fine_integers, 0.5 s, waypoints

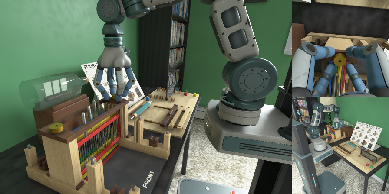R 503 166 202, -1 1 -100, -65 76 1, 40, tips 0 -30 157, 30 0 157, 0 30 158, -30 0 158. Base. Camera 268 679 388, 23 -92 -33, -97 -25 2
50349,16601,20204,10878,-29430,-151,4028,0,-2955,15694,2961,0,15743,0,2973,15772,-2973,0,15793,0,0,0

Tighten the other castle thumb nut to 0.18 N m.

50371,16512,20291,17125,-26360,-122,799,0,-983,15040,249,0,14701,0,148,14643,-4,0,14581,0,1,-3
